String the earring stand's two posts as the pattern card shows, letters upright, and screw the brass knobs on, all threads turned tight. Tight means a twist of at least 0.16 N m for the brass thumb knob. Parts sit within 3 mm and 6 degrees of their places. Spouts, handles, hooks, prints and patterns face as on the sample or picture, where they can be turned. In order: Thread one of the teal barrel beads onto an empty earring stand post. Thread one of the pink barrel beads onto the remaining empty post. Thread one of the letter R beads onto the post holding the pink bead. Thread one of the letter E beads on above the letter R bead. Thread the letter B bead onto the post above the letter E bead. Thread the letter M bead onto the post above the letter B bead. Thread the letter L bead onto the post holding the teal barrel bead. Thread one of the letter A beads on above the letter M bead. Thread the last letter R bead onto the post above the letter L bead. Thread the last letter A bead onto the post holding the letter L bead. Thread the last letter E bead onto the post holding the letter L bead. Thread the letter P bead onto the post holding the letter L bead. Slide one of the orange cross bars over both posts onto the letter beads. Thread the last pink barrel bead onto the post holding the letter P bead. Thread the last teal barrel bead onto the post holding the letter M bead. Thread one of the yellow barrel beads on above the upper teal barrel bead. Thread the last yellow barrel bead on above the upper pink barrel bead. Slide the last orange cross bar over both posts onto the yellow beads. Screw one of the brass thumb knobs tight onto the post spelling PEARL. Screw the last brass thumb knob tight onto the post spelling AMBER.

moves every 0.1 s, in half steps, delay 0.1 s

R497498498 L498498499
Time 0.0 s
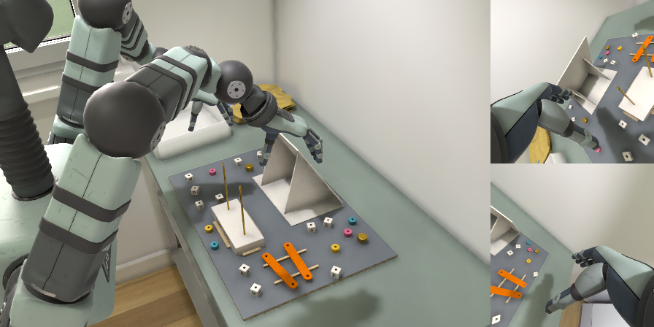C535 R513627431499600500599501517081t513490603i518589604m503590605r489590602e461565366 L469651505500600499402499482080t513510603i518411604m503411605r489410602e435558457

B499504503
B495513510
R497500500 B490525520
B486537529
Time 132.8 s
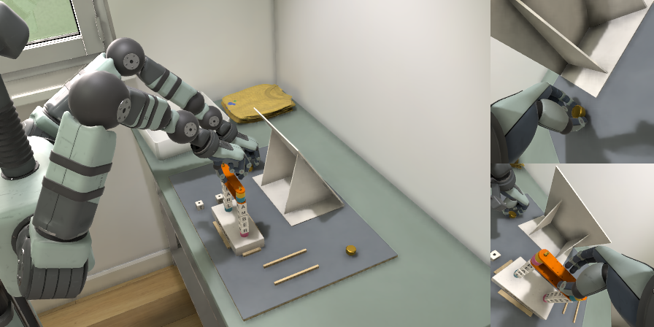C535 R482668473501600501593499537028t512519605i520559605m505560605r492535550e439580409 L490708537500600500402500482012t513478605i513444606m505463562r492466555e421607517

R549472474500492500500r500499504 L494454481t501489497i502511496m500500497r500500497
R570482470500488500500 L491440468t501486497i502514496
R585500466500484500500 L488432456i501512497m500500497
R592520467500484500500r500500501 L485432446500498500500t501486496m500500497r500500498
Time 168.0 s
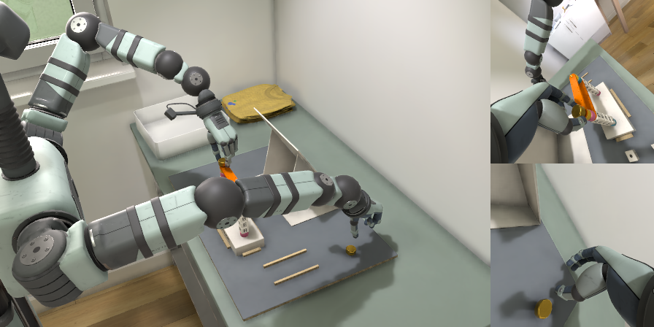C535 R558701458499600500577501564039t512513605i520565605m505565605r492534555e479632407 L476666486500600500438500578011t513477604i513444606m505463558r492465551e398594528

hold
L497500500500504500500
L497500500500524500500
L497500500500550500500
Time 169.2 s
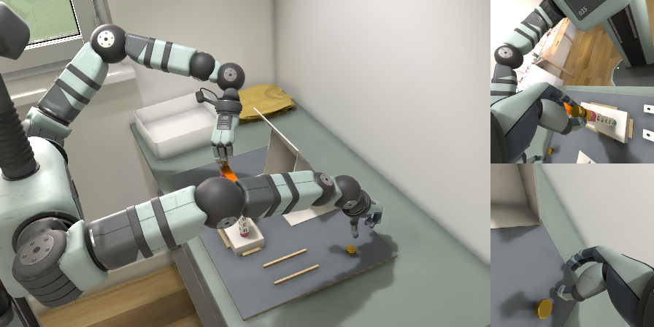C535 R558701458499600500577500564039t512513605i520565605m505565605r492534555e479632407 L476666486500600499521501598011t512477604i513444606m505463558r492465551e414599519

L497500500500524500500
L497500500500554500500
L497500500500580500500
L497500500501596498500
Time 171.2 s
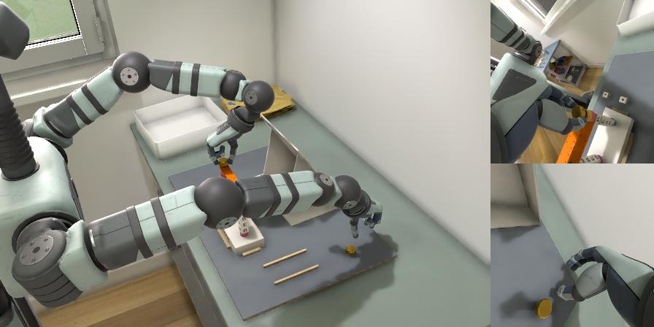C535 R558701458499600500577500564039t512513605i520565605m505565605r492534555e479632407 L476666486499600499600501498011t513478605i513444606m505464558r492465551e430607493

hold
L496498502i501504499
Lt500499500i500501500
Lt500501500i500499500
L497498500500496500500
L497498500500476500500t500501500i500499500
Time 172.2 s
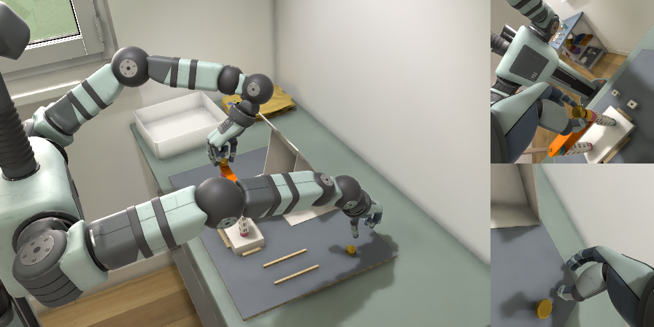C535 R558702458499600500577501564039t512513605i520565605m505565605r492534555e479632407 L476665486499600500591501542016t513481605i513441606m505464558r492465551e429606499

L496498502500392500500m500500503r500501503
L497498500501392498500m500500504
L498498499501392498500i500500499r500500503
L498498499498392499500
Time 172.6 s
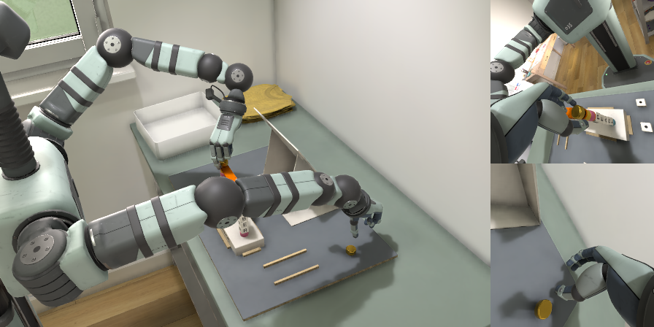C535 R558701458499600500577501564039t512513605i520565605m505565605r492534555e479632407 L476665486499600500532500595020t512483605i513438606m505464561r492466554e418600514

L497498500498392499500i500501500r500500501e430488563
L497498500501392498500
L498498499501392498500
L500500497500392500500
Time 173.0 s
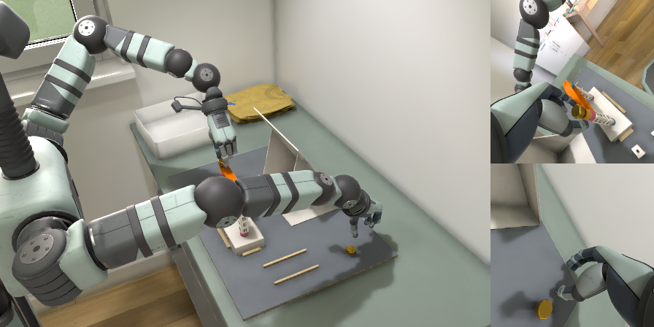C535 R558701458499600500577501564039t512513605i520565605m505565605r492534555e479632407 L476665486499600500452500588019t512483605i513438605m505464562r492466555e402596527

L500498497500392500500
L501498498501392498500e492468467
L501498498501392498500
L500500497500390500500m500500501
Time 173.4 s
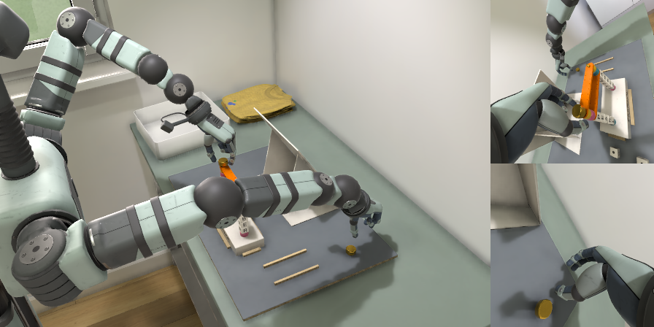C535 R557701458499600500577501564039t512513605i520565605m505565605r492534555e479632407 L476665486499600500403499525019t512483605i513439606m505464562r492466555e395589525

L500498497500390500500
L500498497501392498500
L498498499501390498500
L499498502500390500500
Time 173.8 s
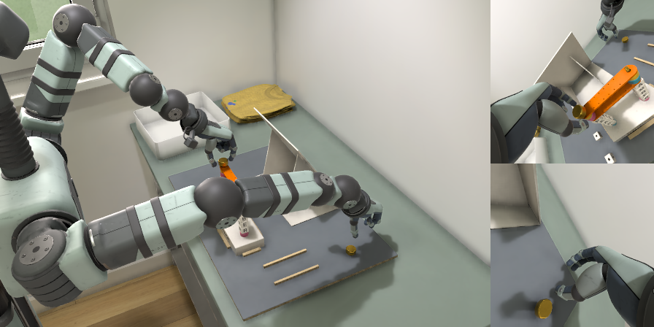C535 R558701458499600500577501564039t512513605i520565605m505565605r492534555e479632407 L476665486499600500415499447019t512483605i513439606m505464563r492466555e402581503

L498500499500394500500
L498500499501412498500
L497500500501436498500
L496500502498466499500
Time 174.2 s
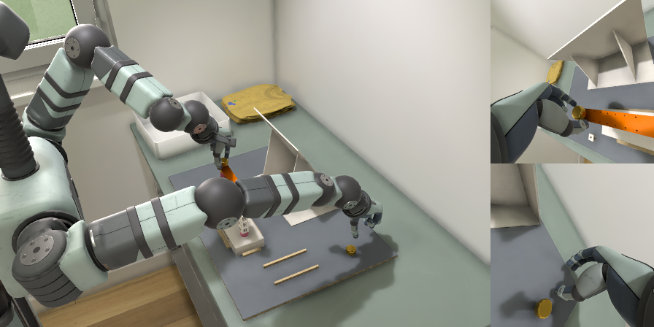C535 R558702458499600500577501564039t512513605i520565605m505565605r492534555e479632407 L476665486499600500472500404019t512483605i513439606m505464563r492466555e413586481

hold
L496498502500500500500
hold
Lt500498500i500502500
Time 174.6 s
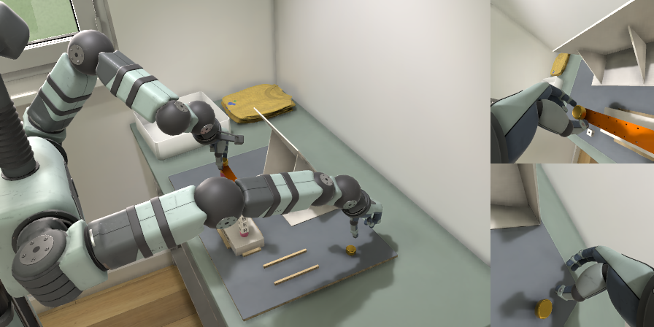C535 R558701458499600500577500564039t512513605i520565605m505565605r492534555e479632407 L476665486499600500481500402019t512483605i513439606m505464563r492466555e416588478

L497500500t500494500i500506500
L496502502
Lt500495500i500506500
Lt500495500
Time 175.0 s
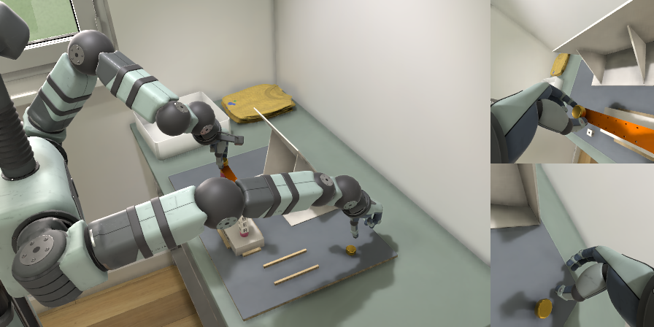C535 R558701458499600500577501564039t512513605i520565605m505565605r492534555e479632407 L476666486499600500480500402012t513479605i513443606m505464563r492466555e416588478

Lt500497499i500504499m500500499
L497500500500504500500t500496499i500505499m500500498r500500498
L497500500500526500500m500500497
L497500500500552500500m500500497r500500497
L496500502500580500500
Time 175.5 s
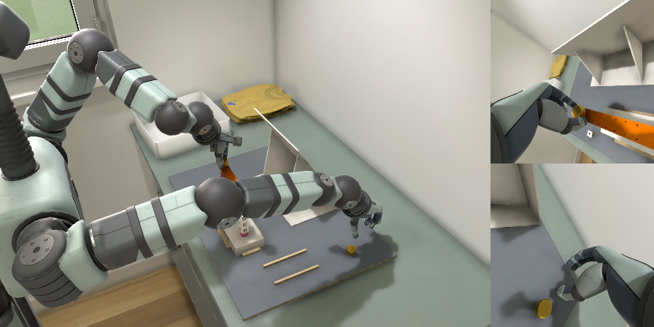C535 R558702458499600500577501564039t512513605i520565605m505565605r492534555e479632407 L476666486499600500473500404011t513478605i512444606m505464561r492466554e414587480

L498500503500596500500
L497500500498586499500m500500498r500499499
L497500500498566499500
L498500499500536500500
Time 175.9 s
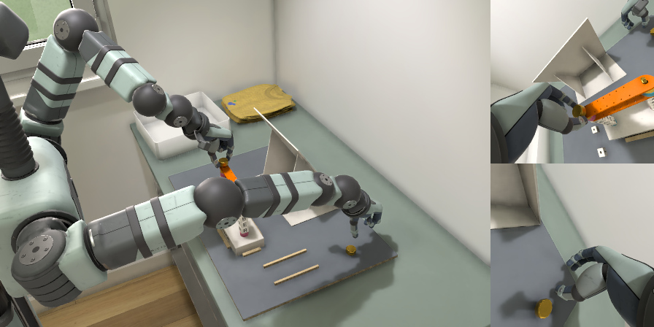C535 R557701458499600500577500564039t512513605i520565605m505565605r492534555e479632407 L476666486499600500421500438011t514478605i512444606m505463558r492466552e404581495

L498498499500512500500t497497499i501505498
hold
hold
L498500499500512500500
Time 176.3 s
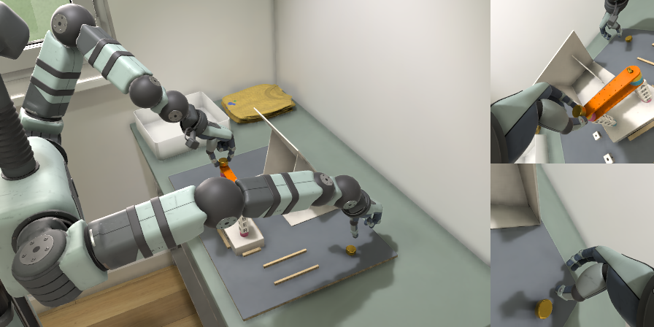C535 R558701458499600500577501564039t512513605i520565605m505565605r492534555e479632407 L476666486500600500412500452011t514478605i512444605m506463557r492465551e402581500

L498500499500526500500
L497500500500530500500
L497500500500530500500
L498500499500532500500
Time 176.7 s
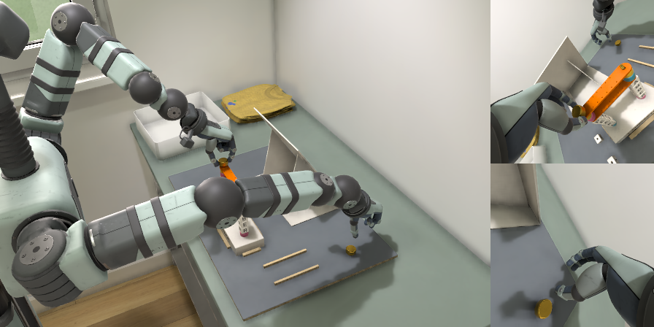C535 R558701458499600500577501564039t512513605i520565605m505565605r492534555e479632407 L476666486500600500406500466011t514478604i512444605m506463557r492465551e400581505

L498500499500530500500
L497498500500518500500
hold
hold
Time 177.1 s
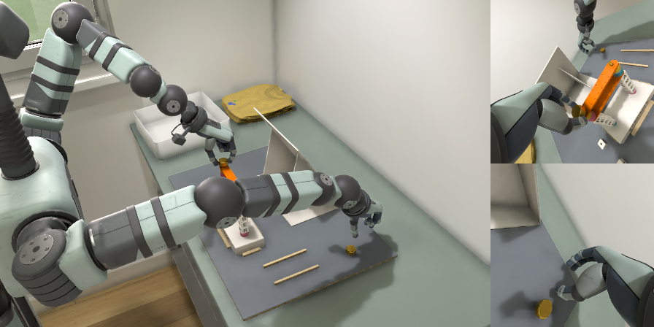C535 R558701458499600500577501564039t512513605i520565605m505565605r492534555e479632407 L476666486500600500401500485011t514478604i512444605m506463557r492465551e398583511

L497500500500526500500
L497500500500554500500
L497500500500580500500
L497500500500596500500
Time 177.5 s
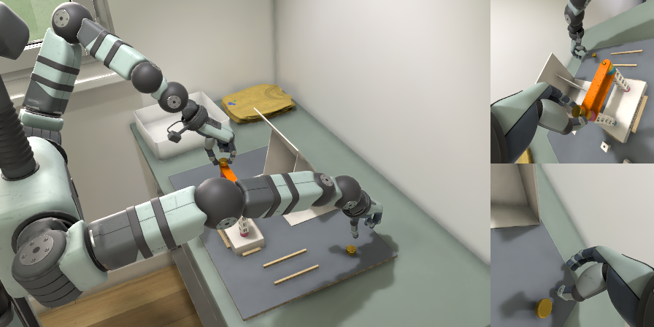C535 R558701458499600500577501564039t512513605i520565605m505565605r492534555e479632407 L476666486499600501400499505011t514478604i512444605m506463557r492465551e396585516

L497498500500588500500
L497498498498568499500
L496498495500538500500
L497498498500514500500t499497499
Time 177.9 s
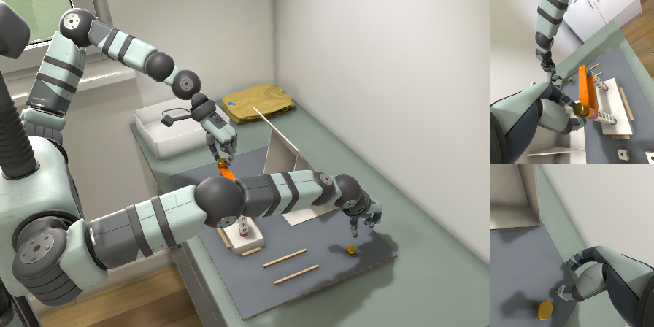C535 R558702458499600500577501564039t512513605i520565605m505565605r492534555e479632407 L476666486500600500421500562010t512477604i513446605m506464557r492465551e395591526

L497500498i501502500
hold
hold
L498498496t500499500
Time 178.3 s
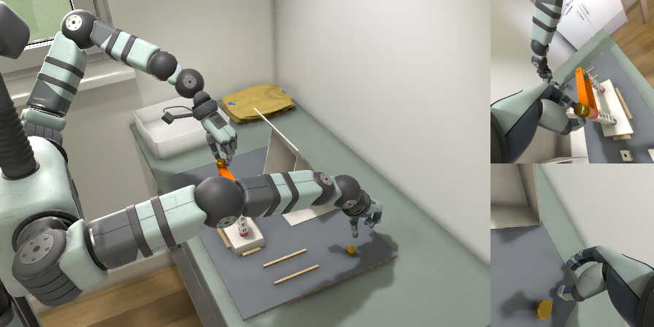C535 R558701458499600500577501564039t512513605i520565605m505565605r492534555e479632407 L476666486500600500425500566009t512476604i513446605m506464557r492465551e396592527

Li500501500
Lt500501500i499500500
L497498498i500499500
hold
L498498499500496500500t501501500i501499500
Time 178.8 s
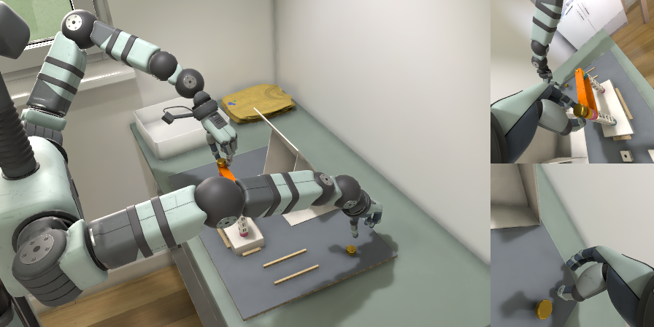C535 R558701458499600500577501564039t512513605i520565605m505565605r492534555e479632407 L476666486500600500425500566011t511478604i512444605m506464557r492465551e396592527

L498496499500476500500t501503500i500498500e498498499
L496496499502452501500t501505500i500495499m500500502r500500501
L496496499502424501500i500494499m500500503r500501503
L498498499501404498500t501503500i500496500m500500504
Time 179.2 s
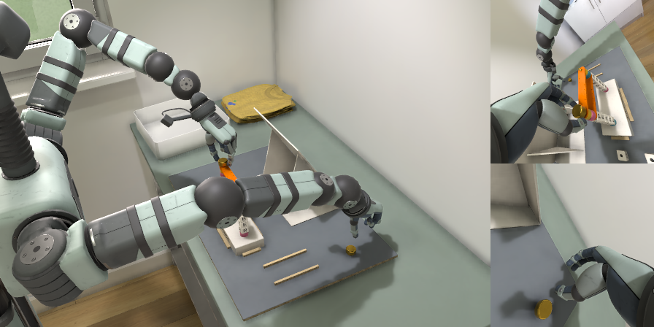C535 R558701458499600500577501564039t512513605i520565605m505565605r492534555e479632407 L476666486499600500414499552015t512480604i513441605m506464558r492465552e395590526

L500498497501414498500i500499501r500501503
L500498497498436499500m500500502
L499500502491460498500i500501500
L498500503484480498500
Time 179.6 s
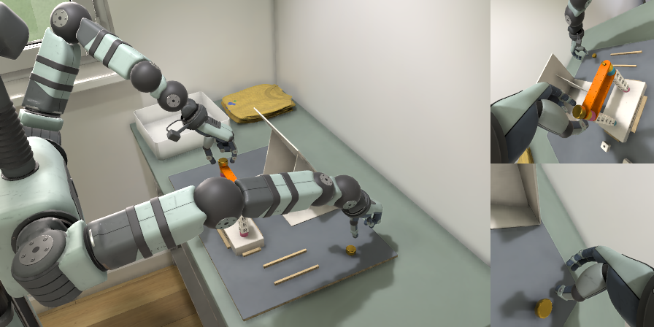C535 R558701457499600500577500564039t512513605i520565605m505565605r492534555e479632407 L476665486499600500400499494020t513483604i513437606m505464561r492467555e396583514

L496500505475486496500
L496500505471486496500
L496500505469484494500e489528552
L496500505469484492500
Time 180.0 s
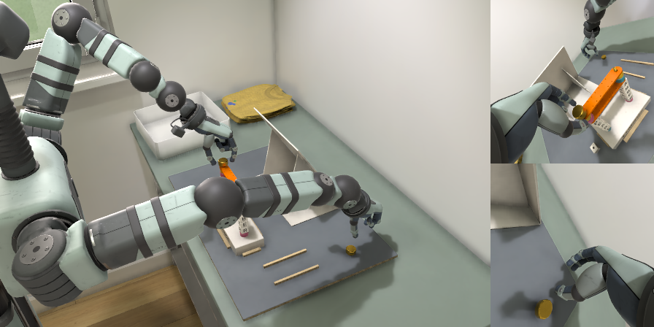C535 R558701458499600500577501564039t512513605i520565605m505565605r492534555e479632407 L476665486503599484402500480020t513483604i513438605m506464562r492467555e395585519

L496500505470484490500
L495502504470484490500
L495502504470484490500
L495502504470484490500
